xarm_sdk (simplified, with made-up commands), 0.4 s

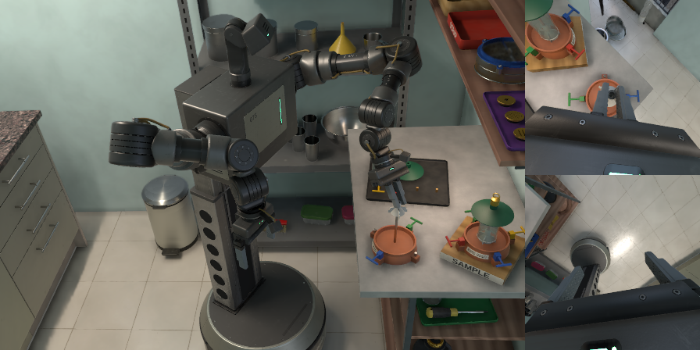R 376 -401 318, 0 0 -100, 0 -100 0, 110. L 567 54 205, 54 -26 -80, -42 -91 0, 15. Base. Camera 1011 -1126 1321, -49 61 -62, 81 57 -9
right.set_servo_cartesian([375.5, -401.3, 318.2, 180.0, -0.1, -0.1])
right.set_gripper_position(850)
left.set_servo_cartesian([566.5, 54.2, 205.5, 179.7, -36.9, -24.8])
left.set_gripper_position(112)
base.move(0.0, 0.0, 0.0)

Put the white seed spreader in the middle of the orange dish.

right.set_servo_cartesian([376.2, -401.6, 317.8, 180.0, 0.0, -0.1])
left.set_servo_cartesian([566.9, 53.7, 140.4, 179.7, -36.9, -24.8])
left.set_gripper_position(72)
base.move(0.2, 0.0, 0.0)
